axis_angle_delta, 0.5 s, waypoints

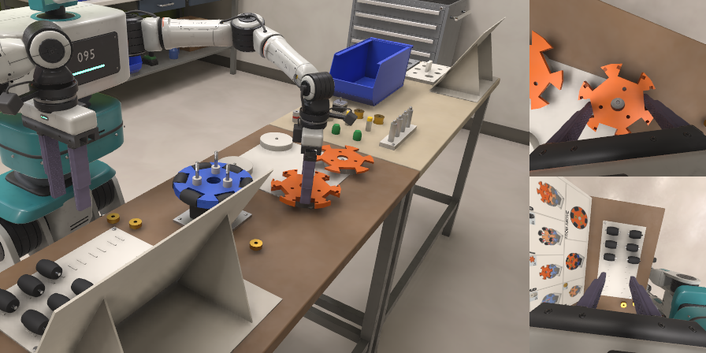R 370 -265 1053, 0 0 -100, -100 6 0, 55. L 582 263 895, -1 0 -100, 41 -91 0, 115. Base. Camera 1008 -764 1520, -41 78 -48, 87 49 6

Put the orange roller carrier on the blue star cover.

left position: -6.0 -9.7 13.2; rotation: -0.24 -0.37 0.90 1.2; gripper: 10.5
base: 0.0 0.0 0.0
